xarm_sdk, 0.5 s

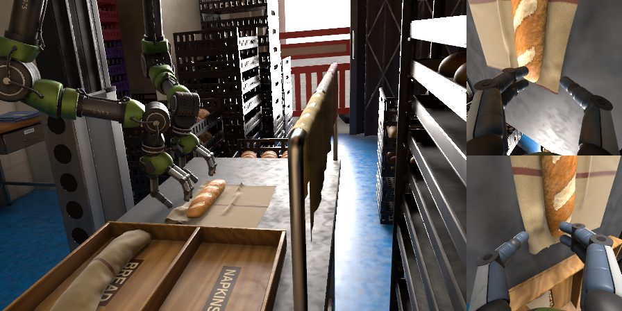R 252 -142 50, 44 -1 -90, 90 -1 44, 48, tips 0 -34 145, 12 32 147, -12 32 147. L 253 55 51, 43 -1 -90, -90 1 -43, 49, tips 0 34 145, 12 -33 147, -12 -33 146. Base. Camera 717 -1063 470, -29 91 -29, 96 28 -8
right.set_servo_cartesian([251.5, -141.9, 49.9, 154.1, 0.0, 89.4])
right.set_gripper_position(327)
right.move_thumb(0.0, -33.5, 145.2)
right.move_index(11.5, 31.6, 147.0)
right.move_middle(-11.5, 32.5, 146.6)
left.set_servo_cartesian([252.7, 54.6, 51.4, -154.2, -0.2, -90.5])
left.set_gripper_position(331)
left.move_thumb(0.0, 33.6, 145.1)
left.move_index(11.5, -32.6, 146.7)
left.move_middle(-11.5, -32.5, 146.5)
base.move(0.0, 0.0, 0.0)

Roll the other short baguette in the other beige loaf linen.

right.set_servo_cartesian([241.3, -140.9, 48.8, 162.1, -0.1, 89.9])
right.set_gripper_position(208)
right.move_thumb(0.0, -22.9, 143.8)
right.move_index(11.5, 22.2, 145.5)
right.move_middle(-11.5, 23.8, 145.2)
left.set_servo_cartesian([243.5, 53.9, 49.6, -162.7, -0.3, -89.9])
left.set_gripper_position(212)
left.move_thumb(0.0, 23.0, 144.1)
left.move_index(11.5, -23.2, 145.7)
left.move_middle(-11.5, -23.5, 145.5)
base.move(0.2, 0.0, 0.0)
